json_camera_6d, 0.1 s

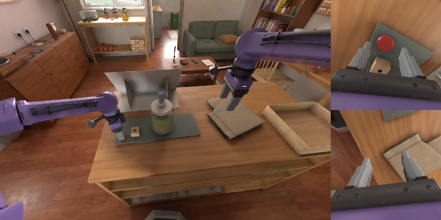R 250 -35 504, 1 70 71, -1 -71 70, 64. L -231 114 641, 0 70 72, -40 -65 64, 61. Base. Head 2 46. Camera 1437, 0 -70 -72
{"right": {"position": [0.250, -0.035, 0.504], "rotation": [-1.000, 0.011, -0.003, -0.010, -0.714, 0.700], "gripper": 0.064}, "left": {"position": [-0.231, 0.114, 0.641], "rotation": [-0.915, 0.289, -0.281, -0.402, -0.655, 0.640], "gripper": 0.061}, "base": [0.000, 0.000, 0.000], "head": [0.040, 0.798]}

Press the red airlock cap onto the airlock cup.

{"right": {"position": [0.250, -0.034, 0.505], "rotation": [-1.000, 0.011, -0.003, -0.010, -0.714, 0.700], "gripper": 0.064}, "left": {"position": [-0.232, 0.119, 0.645], "rotation": [-0.915, 0.289, -0.281, -0.403, -0.655, 0.640], "gripper": 0.061}, "base": [0.000, 0.000, 0.000], "head": [0.039, 0.798]}
